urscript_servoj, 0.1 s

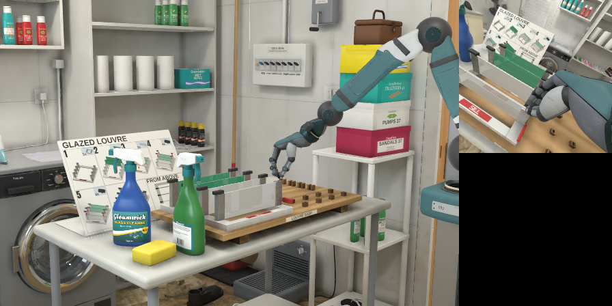R joints 64 14 122 1 29, 322 -469 169, 34 -3 -94, 6 -100 5, 9, tips 15 35 124, 21 59 125, 4 58 125. Torso joints 606. Base. Camera 1628 661 520, -69 -71 -17, -72 69 1
servoj([1.1164, 0.2368, 2.1276, 0.0127, 0.5069])
rq_move(232)
set_thumb([0.015, 0.035, 0.124])
set_index([0.021, 0.059, 0.125])
set_middle([0.004, 0.058, 0.125])
set_torso([0.606])
set_base([0.000, 0.000, 0.0000])

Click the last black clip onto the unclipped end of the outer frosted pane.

servoj([1.1188, 0.2461, 2.1308, -0.0001, 0.5052])
rq_move(255)
set_thumb([0.017, 0.051, 0.118])
set_index([0.020, 0.049, 0.121])
set_middle([0.005, 0.051, 0.122])
